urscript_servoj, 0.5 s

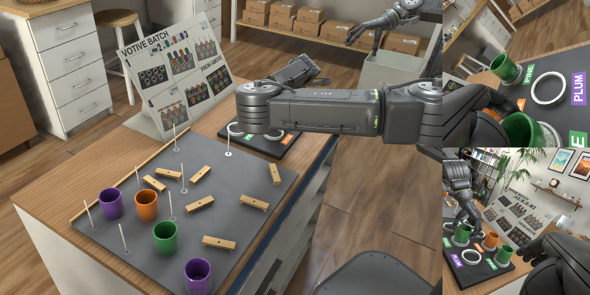R joints 82 72 -84 93 139 -52 -46, 520 -257 187, -3 44 -90, 59 73 34, 81, tips 13 -10 103, 18 89 104, 3 90 105, -11 90 102, -24 88 86. L joints 79 39 -93 110 47 -60 57, 526 66 64, 0 0 -100, -91 41 0, 50, tips 12 -5 105, 20 -67 106, 5 -68 105, -8 -36 47, -18 -35 43. Torso joints 634. Base. Camera -129 807 662, 63 -46 -62, -59 -81 1
servoj([1.4353, 1.2484, -1.4727, 1.6303, 2.4181, -0.9062, -0.7992]) # right
rq_move(0) # right
set_thumb([0.013, -0.010, 0.103]) # right
set_index([0.018, 0.089, 0.104]) # right
set_middle([0.003, 0.090, 0.105]) # right
set_ring([-0.011, 0.090, 0.102]) # right
set_little([-0.024, 0.088, 0.086]) # right
servoj([1.3745, 0.6851, -1.6279, 1.9145, 0.8276, -1.0472, 1.0026]) # left
rq_move(97) # left
set_thumb([0.012, -0.005, 0.105]) # left
set_index([0.020, -0.067, 0.106]) # left
set_middle([0.005, -0.068, 0.105]) # left
set_ring([-0.008, -0.036, 0.047]) # left
set_little([-0.018, -0.035, 0.043]) # left
set_torso([0.634])
set_base([0.000, 0.000, 0.0000])

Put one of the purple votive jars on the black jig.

servoj([1.4329, 0.7037, -1.5900, 1.9470, 0.9095, -1.0970, 0.9730]) # left
rq_move(31) # left
set_thumb([0.012, 0.003, 0.105]) # left
set_index([0.020, -0.080, 0.106]) # left
set_middle([0.005, -0.080, 0.105]) # left
set_ring([-0.008, -0.035, 0.053]) # left
set_little([-0.019, -0.034, 0.048]) # left
